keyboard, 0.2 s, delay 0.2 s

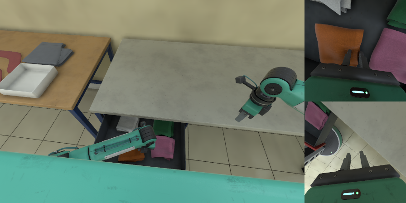R 376 506 284, 0 100 0, 73 0 68, 29. L -60 808 237, -18 98 -1, 98 18 -1, 26. Base. Head 6 54. Camera 1470, 0 81 58, 100 0 0

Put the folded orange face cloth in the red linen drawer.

L> d2 q1 j2 z10
